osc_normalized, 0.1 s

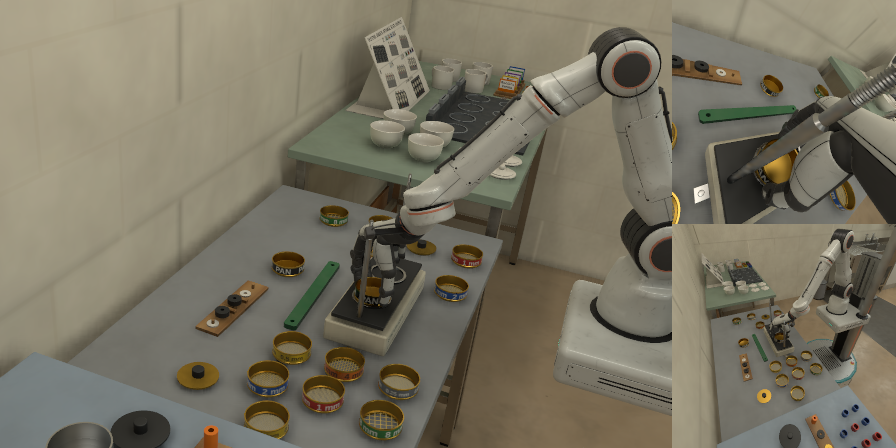R 583 59 843, -1 0 -100, 71 -70 0, 77, tips 22 18 177, 34 115 178, 9 116 178, -14 61 79, -31 60 73. Base. Camera 223 1408 1688, 29 -84 -45, -93 -37 9

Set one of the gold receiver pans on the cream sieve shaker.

[0.003, -0.001, 0.054, 0.000, 0.000, 0.000, -0.19, 0.000, -0.016, 0.000, 0.000, 0.015, 0.000, 0.000, 0.012, 0.000, 0.001, -0.004, 0.007, -0.002, -0.003, 0.006, 0.000, 0.000, 0.000]
